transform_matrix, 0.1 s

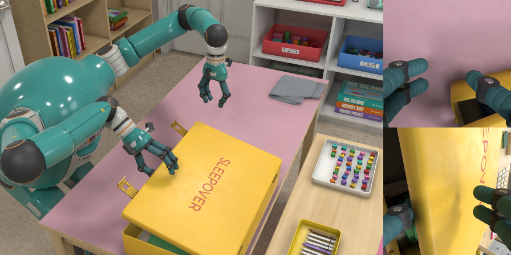R 504 -148 162, 71 -2 -70, 70 -1 71, 54, tips 0 -36 145, 12 35 147, -12 35 147. L 503 229 179, -1 -1 -100, 94 -34 -1, 39, tips 0 28 146, 12 -28 147, -12 -27 146. Base. Camera 972 -975 978, -34 74 -58, 91 41 -1
right matrix: 0.022 0.699 0.714 0.504 1.000 -0.014 -0.017 -0.148 -0.001 0.715 -0.699 0.162; gripper: 0.054; thumb: 0.000 -0.036 0.145; index: 0.012 0.035 0.147; middle: -0.012 0.035 0.147
left matrix: 0.340 0.940 -0.008 0.503 0.940 -0.340 -0.005 0.229 -0.008 -0.006 -1.000 0.179; gripper: 0.039; thumb: 0.000 0.028 0.146; index: 0.012 -0.028 0.147; middle: -0.012 -0.027 0.146
base: 0.000 0.000 0.000

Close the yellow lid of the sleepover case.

right matrix: 0.022 0.719 0.695 0.502 1.000 -0.012 -0.018 -0.148 -0.005 0.695 -0.719 0.154; gripper: 0.053; thumb: 0.000 -0.035 0.145
left matrix: 0.340 0.940 -0.008 0.502 0.940 -0.340 -0.005 0.229 -0.007 -0.006 -1.000 0.179; gripper: 0.038; thumb: 0.000 0.029 0.146; index: 0.012 -0.027 0.147; middle: -0.012 -0.028 0.146
